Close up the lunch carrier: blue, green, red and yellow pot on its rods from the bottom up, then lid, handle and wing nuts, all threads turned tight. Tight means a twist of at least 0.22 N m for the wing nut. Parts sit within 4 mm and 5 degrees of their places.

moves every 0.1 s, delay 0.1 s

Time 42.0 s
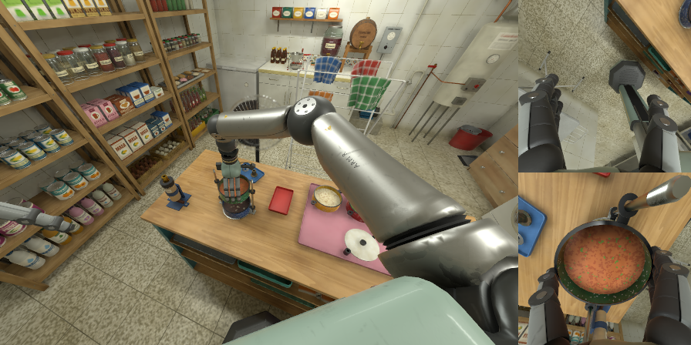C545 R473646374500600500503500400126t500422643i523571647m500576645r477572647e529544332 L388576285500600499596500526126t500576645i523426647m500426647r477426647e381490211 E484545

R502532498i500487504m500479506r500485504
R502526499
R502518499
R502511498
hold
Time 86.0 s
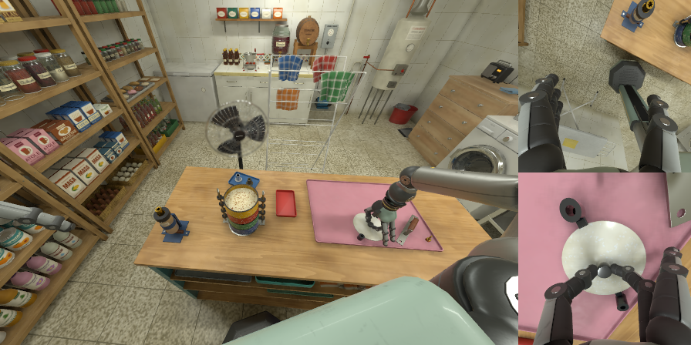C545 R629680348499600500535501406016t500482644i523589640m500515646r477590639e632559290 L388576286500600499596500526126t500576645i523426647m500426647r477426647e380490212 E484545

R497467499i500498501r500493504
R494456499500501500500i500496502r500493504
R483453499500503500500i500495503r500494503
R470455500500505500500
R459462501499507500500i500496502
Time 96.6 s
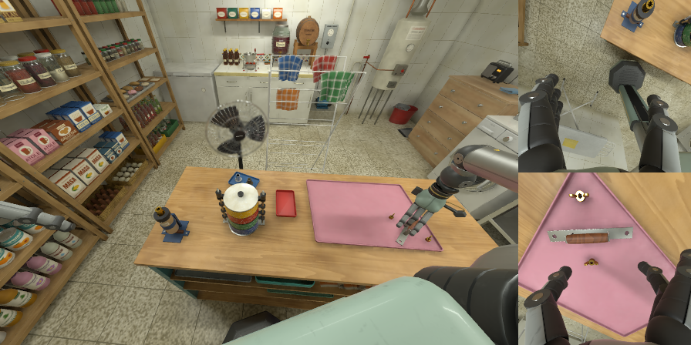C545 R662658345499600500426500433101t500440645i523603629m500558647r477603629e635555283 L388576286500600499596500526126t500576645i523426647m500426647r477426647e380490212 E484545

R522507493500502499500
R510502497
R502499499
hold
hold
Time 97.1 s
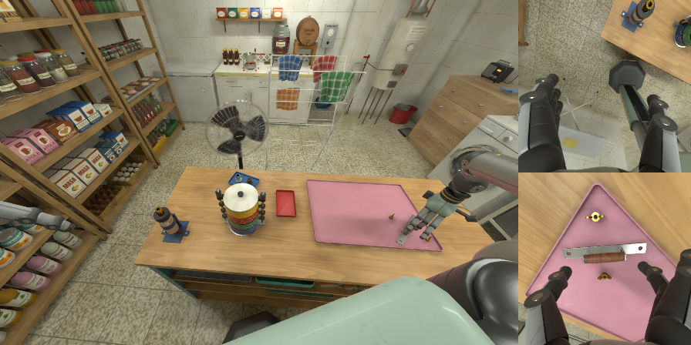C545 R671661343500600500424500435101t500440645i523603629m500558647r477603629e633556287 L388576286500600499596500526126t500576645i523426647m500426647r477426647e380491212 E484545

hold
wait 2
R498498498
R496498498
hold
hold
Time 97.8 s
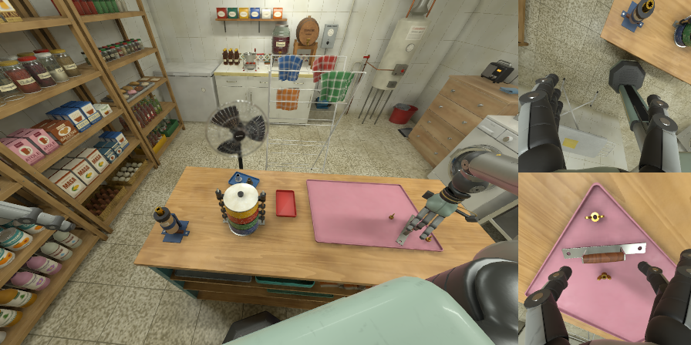C545 R670661343500600500424500435101t500440645i523603629m500558647r477603629e634556286 L388576286500600499596500526126t500576645i523426647m500426647r477426647e380491212 E484545

hold
hold
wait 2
R500506500
R501514501
R501520502
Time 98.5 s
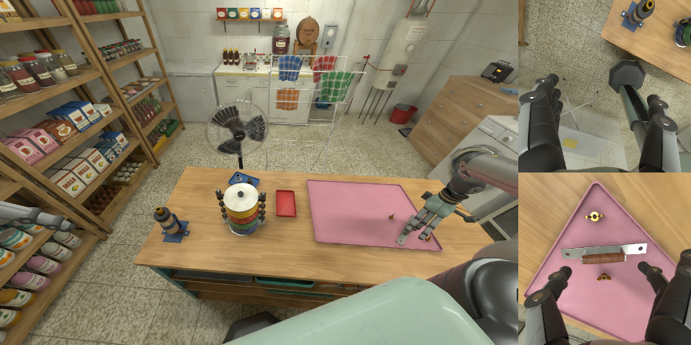C545 R671664344500600500424500435101t500440645i523603629m500558647r477603629e633557287 L388576286500600499596500526126t500576645i523426647m500426647r477426647e380491212 E484545

R502523501
R501521500
R500515499
R499507498
hold
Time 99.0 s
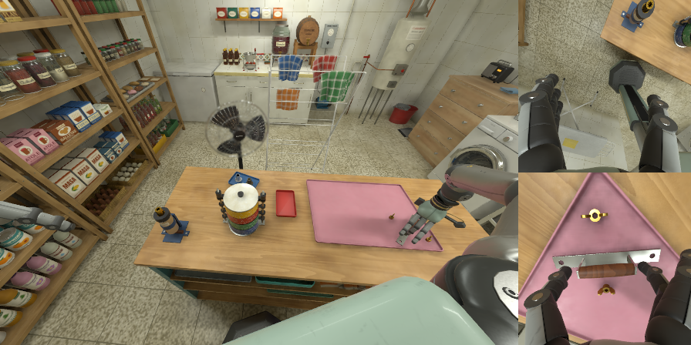C545 R671675344500600499424500435101t500440645i523603629m500558647r477603629e630562293 L388576286500600499596500526126t500576645i523426647m500426647r477426647e380491212 E484545

hold
hold
Rt500502500m500499500
Rt500506500m500496500
Rt500509500m500492500
Rt500510500m500490500
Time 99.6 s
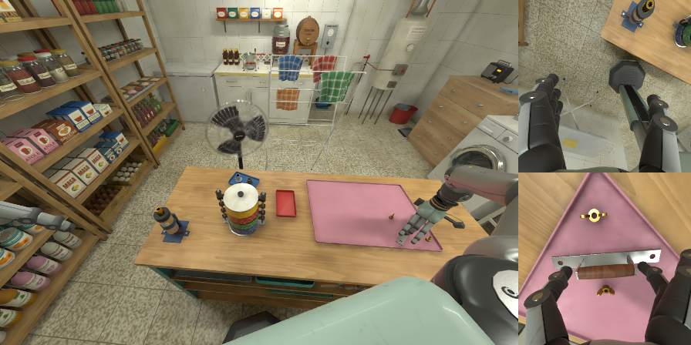C545 R671675344500600500424500435098t500441645i523603629m500557647r477603629e630562293 L388576286500600499596500526126t500576645i523426647m500426647r477426647e380491212 E484545

Rt500501500i500499501m500496500r500499501
Rt500508500i500496504m500483500r500496504
Rt500519500i500494505m500467497r500494505
Rt500528497i500494505m500458492r500494505
Ri500494505m500461492r500494505
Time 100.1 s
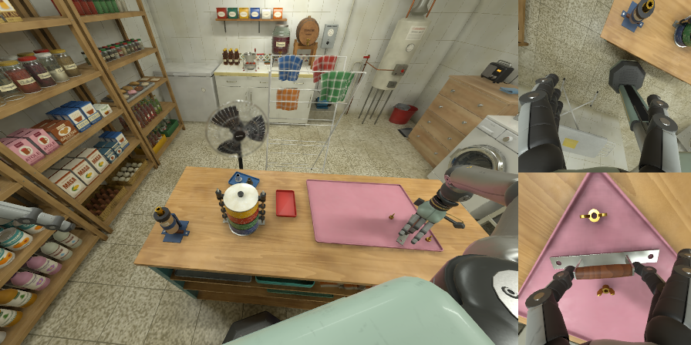C545 R671675344500600500424500435083t500447645i523600632m500548647r477600632e630562293 L388576286500600499596500526126t500576645i523426647m500426647r477426647e380491212 E484545

Rt500533495i500494505m500458489r500494505
R499497499t500529496i500493505m500460491r500493505
R499490499t500526497m500463493
R499481499t500523498m500466494
R498468499501499500500t500521499i500496502m500470496r500496502
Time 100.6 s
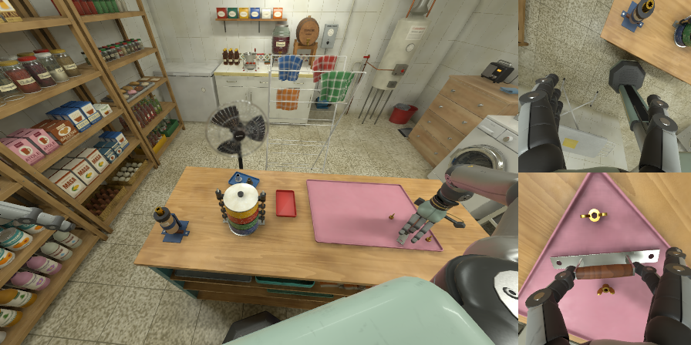C545 R671673344500600500424500435081t500449645i523590639m500548647r477590639e630561292 L388576286500600499596500526126t500576645i523426647m500426647r477426647e380491212 E484545

R495458499500497500500t500519499i500496502m500473496r500496502
R483459502500493500500t500517499i500496502m500474497r500495503
R470467505500487500500i500495503m500475497r500495503
R463481507500483500500t500516499i500495503m500475497
R460493509499482500500i500496502r500498501
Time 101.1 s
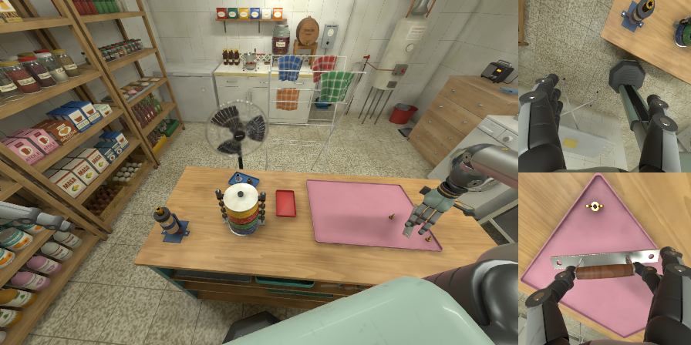C545 R664655346501600501432501427082t500449645i523584642m500549647r477584643e635555283 L388576286500600499596500526126t500576645i523426647m500426647r477426647e380491212 E484545

R458498510499481501500
R458498509500481501500t500517499m500474497
R457497507500481500500t500518499i500499500m500472496r500499500
R457494506500481500500t500526497m500460492
R456491505500481501500t500530496i500498500m500455489r500499500
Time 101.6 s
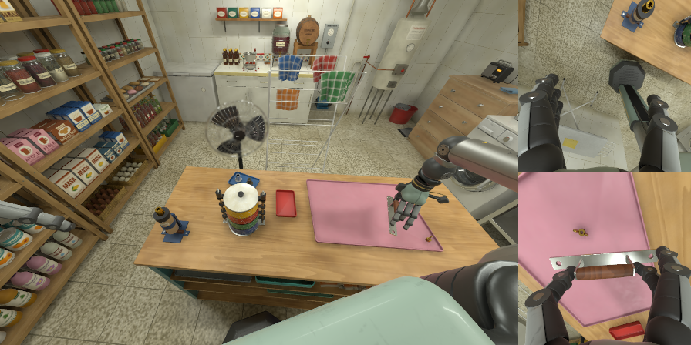C545 R642653351501600500461500408082t500449645i523580644m500549647r477581644e636554282 L388576286500600499596500526126t500576645i523426647m500426647r477426647e380490212 E484545

R455489504500481501500t500531496m500455489r500498501
R455487504500481500500m500455489r500497501
R453485502500481500500
R452482501500481501500
R451480499500481501500
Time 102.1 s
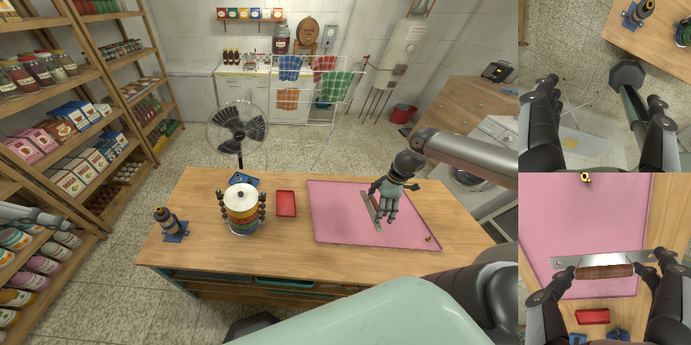C545 R618647354501600500496500400081t500449645i523578645m500548647r477578645e634553286 L388576286500600499596500526126t500576645i523426647m500426647r477426647e380490212 E484545

R451477498500481500500
R450476498500481500500e490491518
R450475497500481501500e488488521 Le499499502
R451476497499481501500e487486521
R450475497499481500500e483484525
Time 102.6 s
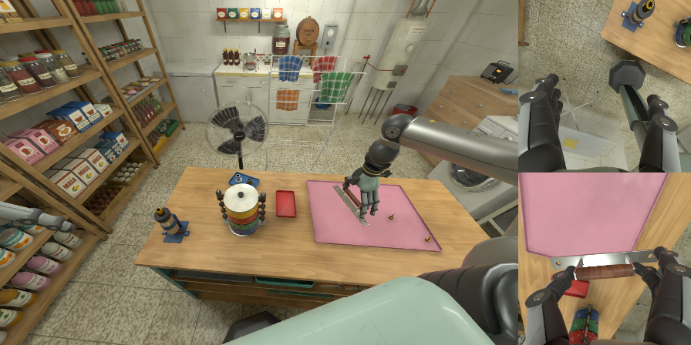C545 R592637354500600501532501405081t500449645i523578645m500548647r477577645e630550293 L388577286500600499596500526126t500576645i523426647m500426647r477426647e380491212 E484545

R451475497500481500500e480478525
R449476498500481501500e476472526
R449475497500481501500e472467525
R451475497500481500500e469464523
R452476497500482500500e467468522
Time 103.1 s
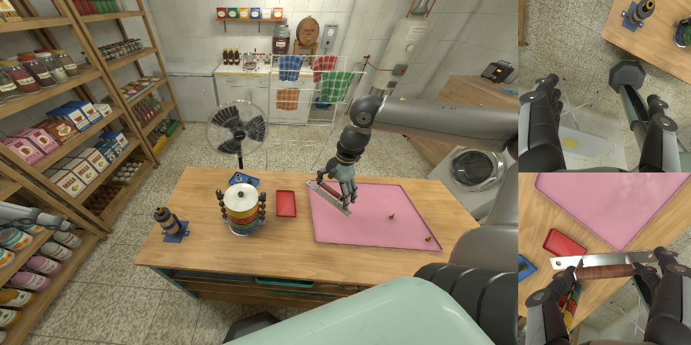C545 R564623353500600500564500423081t500449645i523578645m500548647r477577645e619536307 L388576286500600499596500526126t500576645i523426647m500426647r477426647e380491211 E484545

R450476497500481501500e464468520
R450478498500481501500e461470518
R448480499500482501500e458474518
R447483499500483500500
R446487500500485500500
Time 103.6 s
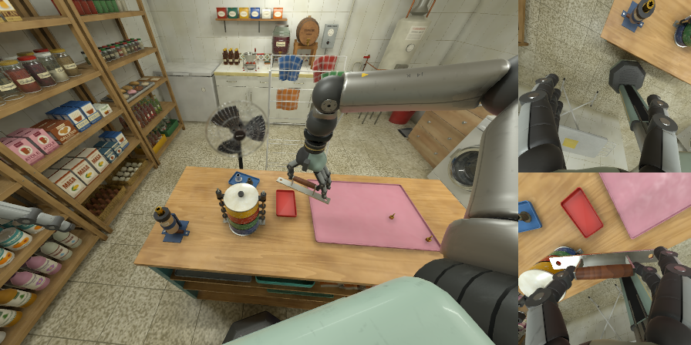C545 R537611352500600500587500450081t500449645i523578645m500548647r477577645e600519317 L388576286500600499596500526126t500576645i523426647m500426647r477426647e380491211 E484545

R445491500500486501500
R446495501500487501500
R447497502500487501500
R446498502500488501500e446496510
R446498502500488500500e446496506
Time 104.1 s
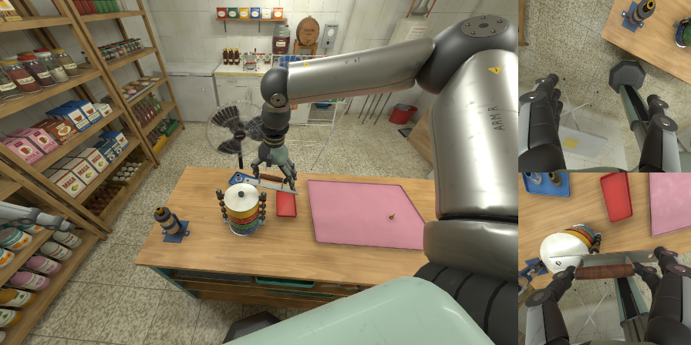C545 R508608353500600500597500475081t500449645i523578645m500548647r477577645e574515326 L388576286500600499596500526126t500576645i523426647m500426647r477426647e381491211 E484545

R450499501500489500500e449499503
R459501501501491501500
R473506501501494501500
R489510500
R499507499500499501500
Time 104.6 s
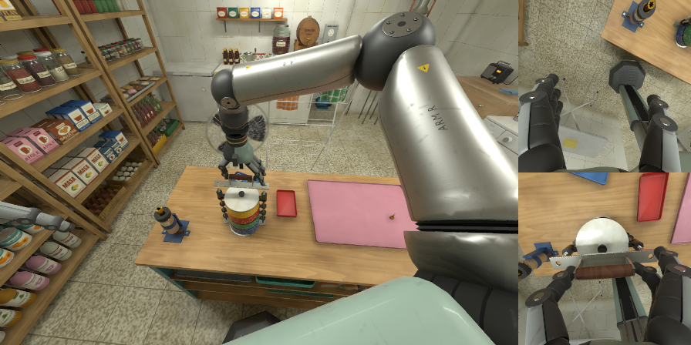C545 R484609354500600500600500493081t500449645i523578645m500548647r477577645e551514328 L388576286500600499596500526126t500576645i523426647m500426647r477426647e381491211 E484545

hold
hold
R501499499
hold
hold
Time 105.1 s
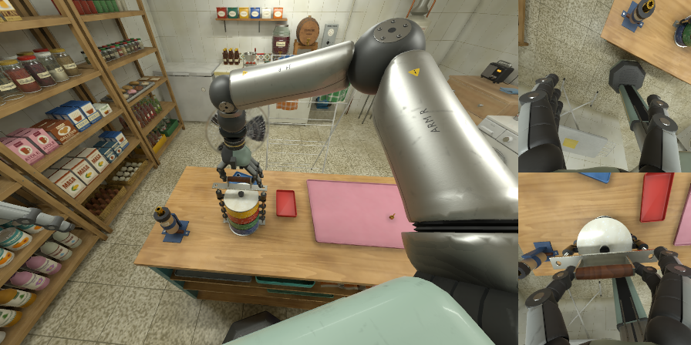C545 R482611354500600500600500494081t500449645i523578645m500548647r477577645e550516328 L388576286500600499596500526126t500576645i523426647m500426647r477426647e381491211 E484545

hold
hold
hold
hold
R503499499
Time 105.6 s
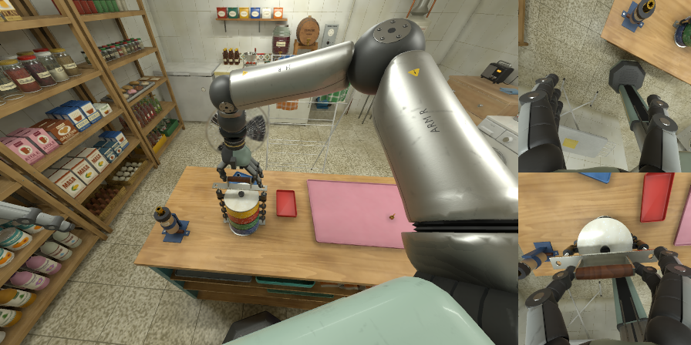C545 R482611354500600500600500494081t500449645i523578645m500548647r477577645e550516328 L388576286500600499596500526126t500576645i523426647m500426647r477426647e381491211 E484545

R504499499
hold
hold
hold
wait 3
R501503500500501499500
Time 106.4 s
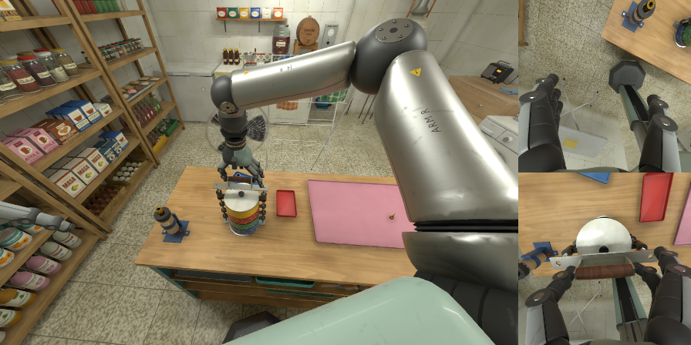C545 R483611354500600500600500494081t500449645i523578645m500548647r477577645e551516328 L388576286500600499596500526126t500576645i523426647m500426647r477426647e381491211 E484545

R501506501
R501507500
R501506500
R502505499
R502505499
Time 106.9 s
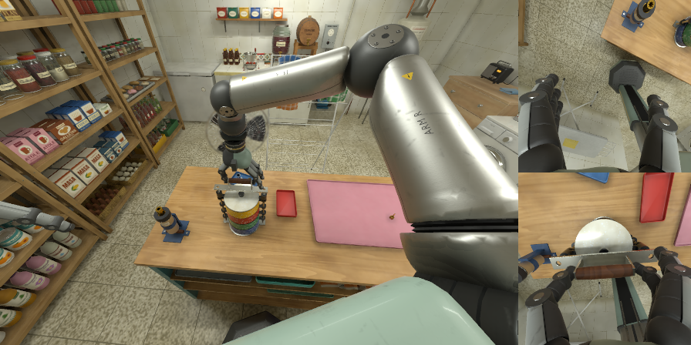C545 R483614355501600500600499493081t500449645i523578645m500548647r477577645e549517329 L388576286500600499596500526126t500576645i523426647m500426647r477426647e381491211 E484545

R502506499
R501508499
R501509499
R502508499
R502504499
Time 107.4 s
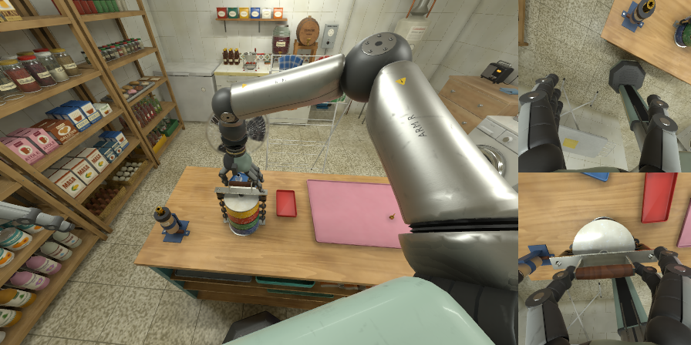C545 R483619355501600500600499493081t500449645i523578645m500548647r477577645e549520330 L388576286500600499596500526126t500576645i523426647m500426647r477426647e381491211 E484545

hold
hold
Rt500524498m500465494
R501498499t500508500m500488500
R501497499t500499500m500500501
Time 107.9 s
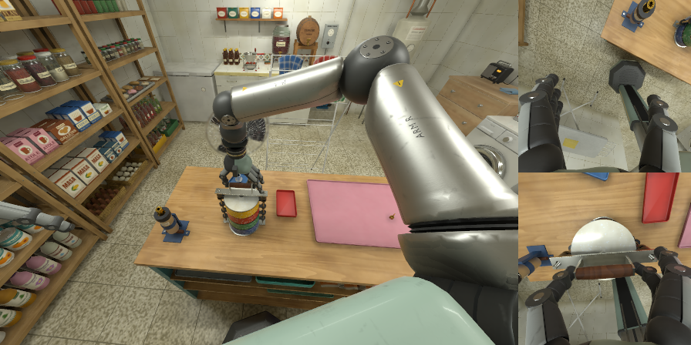C545 R483620355501600500600499493082t500449645i523578645m500548647r477577645e549521330 L388576286500600499596500526126t500576645i523426647m500426647r477426647e381491211 E484545

R501496499m500501500
R502491499t500499500
R502484499t500499500m500500499
R502475499t500496501i500503499m500502500r500503499
R501470499t500492501i500510495m500508500r500510495
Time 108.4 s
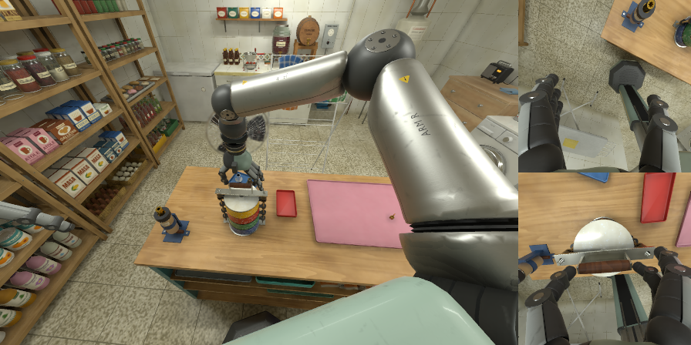C545 R483615355501600500600499493086t500447645i523578645m500550647r477577645e549519330 L388576286500600499596500526126t500576645i523426647m500426647r477426647e381491211 E484545

R501475499t500493500i500513493m500508500r500514492
R501482499i500514492r500514492
R502491499i500512492r500513491
Ri500510493r500511492
Ri500508494r500508494
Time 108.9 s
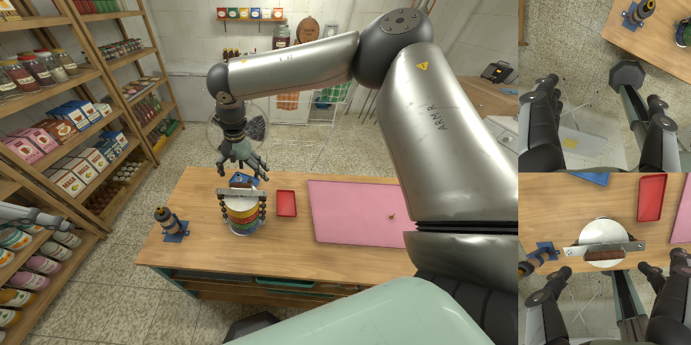C545 R483605355501600500600499493102t500439645i523595635m500558647r477596635e550513327 L388576286500600499596500526126t500576645i523426647m500426647r477426647e381491211 E484545

R501499499
hold
Ri500501499r500501499
hold
hold
Rr500502498
Ri500502498
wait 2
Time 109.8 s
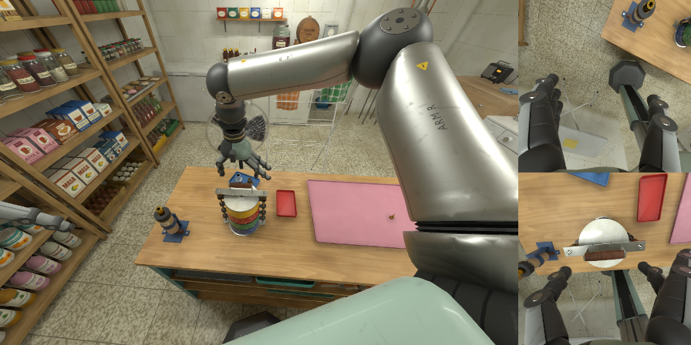C545 R483605355501600500600499493102t500439645i523601631m500558647r477601631e550513327 L388576286500600499596500526126t500576645i523426647m500426647r477426647e381491211 E484545

R509500498500501500500t500504500i500502498m500497500r500502498
R519500496500502500500t500507500m500493500
R532500495500503500500t500510500m500490500
R543500494500504500500t500510500i500502498m500489500e538497498
R550500493500504500500t500508500m500489500e544497495
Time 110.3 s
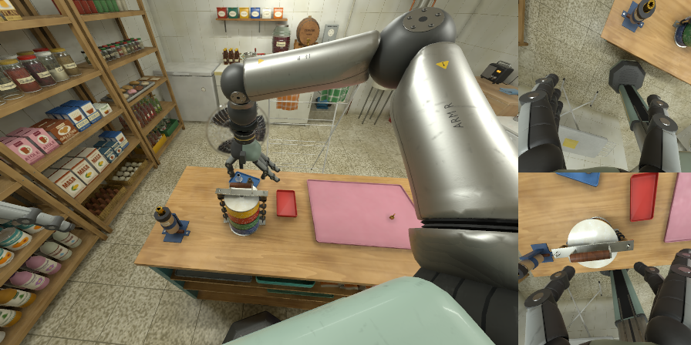C545 R493605353501600500599499489087t500446645i523601631m500551647r477600631e558513327 L388576286500600499596500526126t500576645i523426647m500426647r477426647e381491211 E484545

R555501492500505500500t500506500m500489500e549500493
R556502491500505500500t500506500m500488500
R556503492500505500500t500507500m500488500
R554506493499505500500t500508500m500488500
R555510494499505500500t500508500m500488500
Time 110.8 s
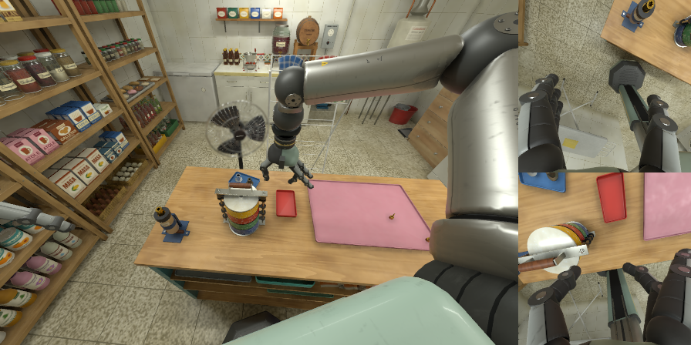C545 R521607350500600500598500480060t500455645i523600631m500533647r477600631e584514322 L388576286500600499596500526126t500576645i523426647m500426647r477426647e380491211 E484545

R553514496500505500500t500509500m500489500e541514484
R552517497500505499500t500510500m500495500e538515483
R549521498500505499500t500511500m500496500e534518484
R549524499500506499500t500512500e533520483
R548525499500506500500t500503499m500495499r500502498
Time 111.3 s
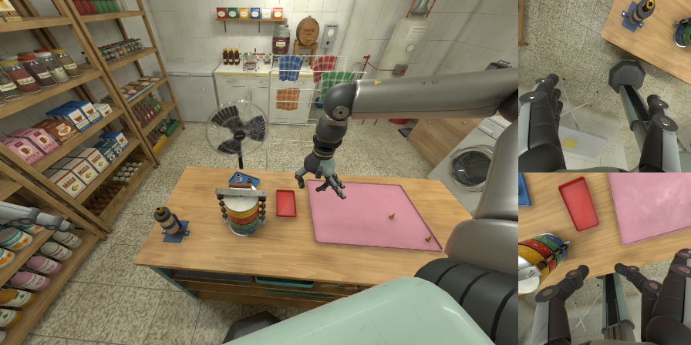C545 R549617348500600500596500471036t500468645i523600631m500522647r477600631e607522313 L388576286500600499596500526126t500576645i523426647m500426647r477426647e380491211 E484545

R547525499500505500500t500511497i500500499m500483494r500500499
R548526499500505499500t500503500i500502498m500501500r500502498
R548526500500505499500t500502500m500501501
R547526500501505500500t500501501i500503498m500509503r500503498
R547526499501505500500
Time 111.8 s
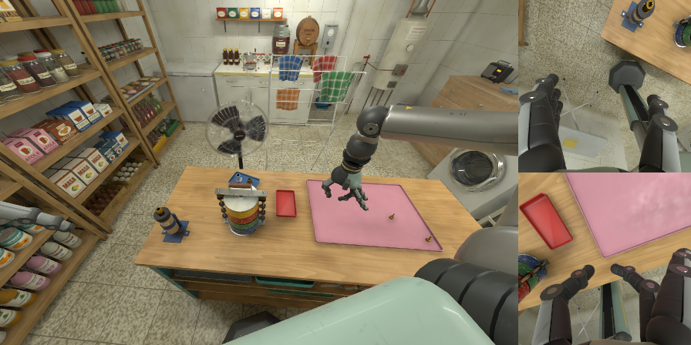C545 R575631349500600499592500461024t500475645i523599633m500517646r477599633e623536301 L388576286500600499596500526126t500576645i523426647m500426647r477426647e380491211 E484545

R548526499500505499500i500504497r500504497e518527479
R548525500500505499500t500501500m500501500e516527480
R548526499500506499500
R546525500501506500500
R547524499501505500500
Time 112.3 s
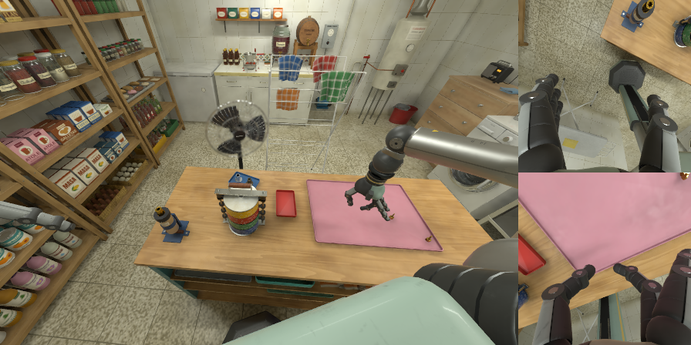C545 R601646349500600499588500452026t500477645i523601630m500521647r477601630e633549289 L388576286500600499596500526126t500576645i523426647m500426647r477426647e380491212 E484545

R548523497501505499500
R549522495500506499500i500502498
R549521494500506500500
R549519492501506500500
R549517490501507499500
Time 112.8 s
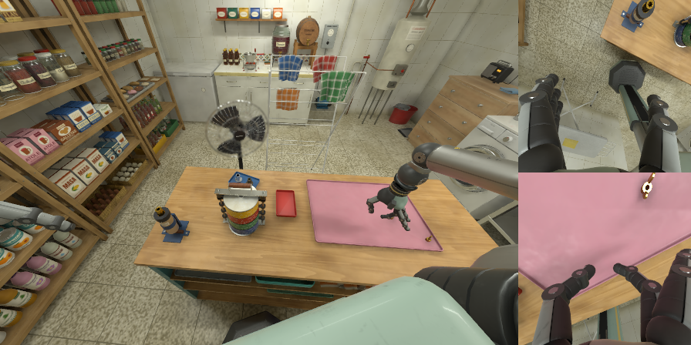C545 R628659348500600500582500443026t500477645i523601631m500521647r477601630e636554282 L388576286500600499596500526126t500576645i523426647m500426647r477426647e380491212 E484545

R549514487500507499500
R550513485500507500500
R549510484501507500500
R550508481501507499500
R549506479500507499500
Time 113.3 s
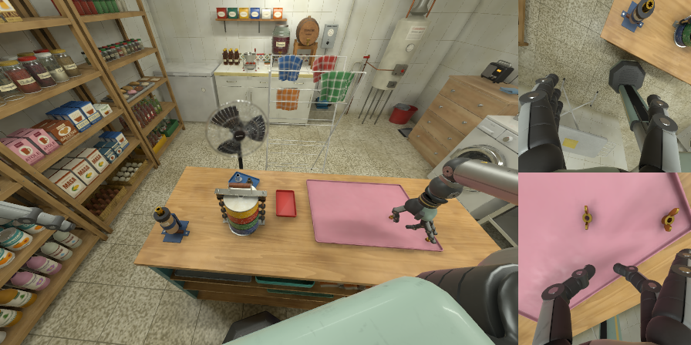C545 R656666341499600500574500433026t500477645i523601631m500521647r477601630e637556279 L388576286500600499596500526126t500576645i523426647m500426647r477426647e380491212 E484545

R548505478500508500500
R545502479500508499500
R539500480500506499500
R527499485501504500500
R517499488501503499500
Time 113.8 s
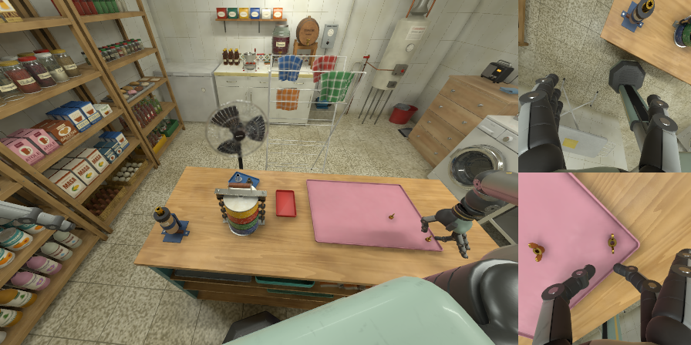C545 R679669330500600500565500424026t500477645i523601631m500521647r477601630e636557281 L388576286500600499596500526126t500576645i523426647m500426647r477426647e380491212 E484545

R508498494500502499500
R502498498
hold
hold
hold
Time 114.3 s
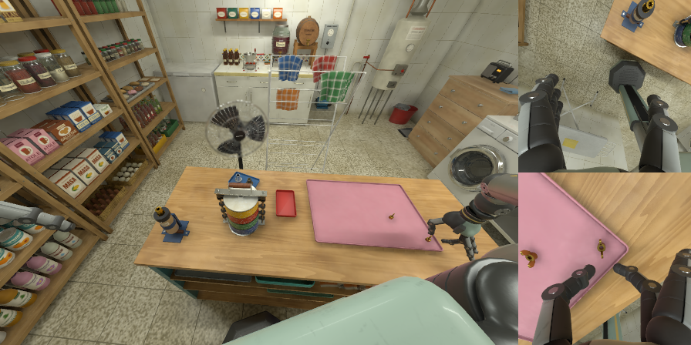C545 R683669328500600500563500422026t500477645i523601631m500521647r477601630e636558281 L388576286500600499596500526126t500576645i523426647m500426647r477426647e380491212 E484545

hold
R497499498
hold
R498499499
hold
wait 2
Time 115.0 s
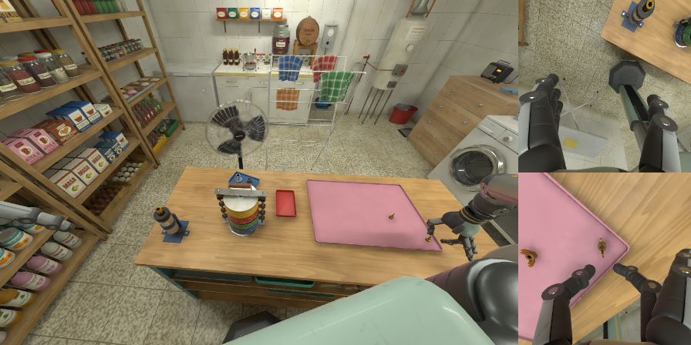C545 R682669328500600500563500423026t500477645i523601631m500521647r477601630e636558281 L388576286500600499596500526126t500576645i523426647m500426647r477426647e380491212 E484545

hold
hold
hold
hold
R499498499
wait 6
R500504500500499500500
R501511501500498500500
R502518502
R502521501501499499500
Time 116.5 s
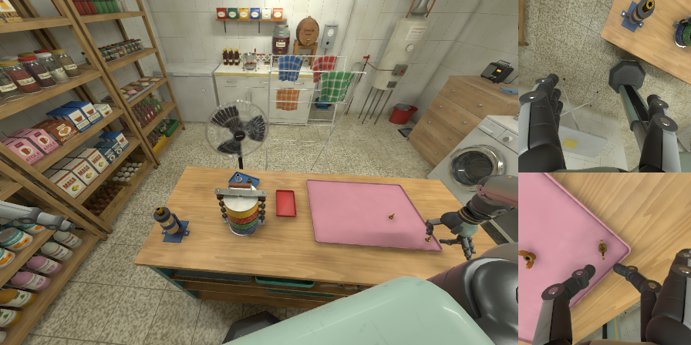C545 R682672329500600500564500423026t500477645i523601631m500521647r477601630e635558283 L388576286500600499596500526126t500576645i523426647m500426647r477426647e380491212 E484545

R501518500e496513507
R500513498
R499506498500500500500
hold
hold
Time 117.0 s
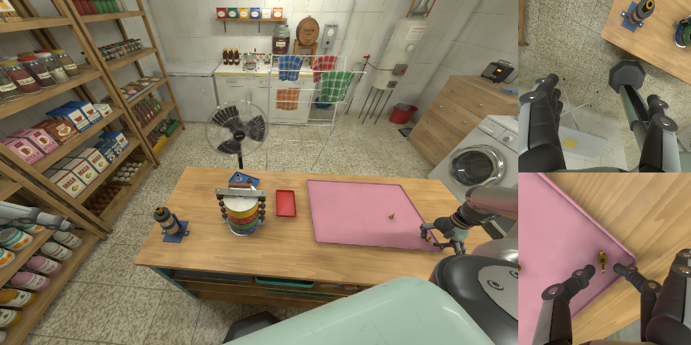C545 R683681329500600500565500424026t500477645i523601631m500521647r477601630e633563287 L388576286500600499596500526126t500576645i523426647m500426647r477426647e380491212 E484545

hold
R500499498t500504500i500502498m500497500
Rt500505500m500495500
Rt500505500m500495500
Rt500505500m500495500
Rt500505500m500495500
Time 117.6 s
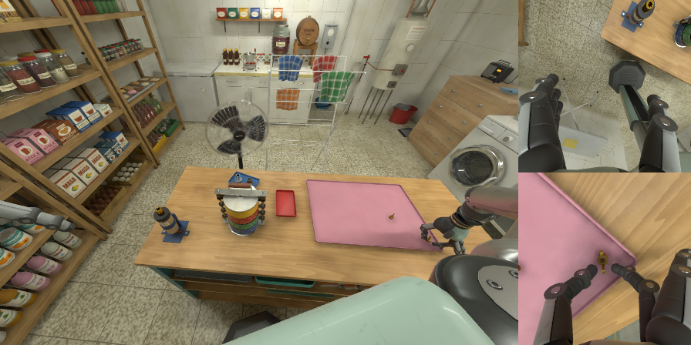C545 R683681329500600500565500424019t500481645i523600631m500517647r477601630e633563287 L388576286500600499596500526126t500576645i523426647m500426647r477426647e380491212 E484545

Rt500505500m500495500
Rt500505500m500495500
Rt500505500m500495500
Rt500505500m500495500
Rt500505500m500495500
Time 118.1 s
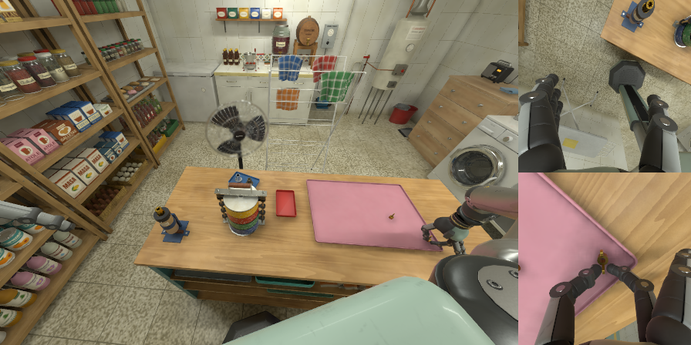C545 R683681329500600500565500424005t500487645i523600631m500510647r477601630e633563287 L388576286500600499596500526126t500576645i523426647m500426647r477426647e380491212 E484545

Rt500501500m500499500
Rt500509495i500501499m500485492r500499500
Rt500518490i500498502m500471482r500497502
Rt500525485i500495504m500463473r500494505
Ri500493505r500495504
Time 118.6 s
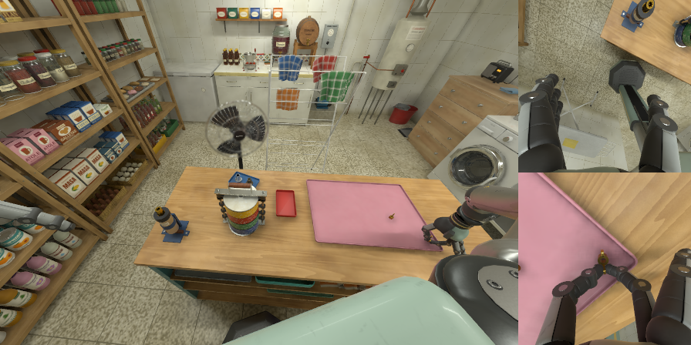C545 R683681329500600500565500424000t500491644i523599632m500507646r477598633e633563287 L388576286500600499596500526126t500576645i523426647m500426647r477426647e380491212 E484545

Ri500493505m500464475r500496503
R499494499i500493505r500496502
R499486499i500493504r500497502
R498475499i500493504
R497464499
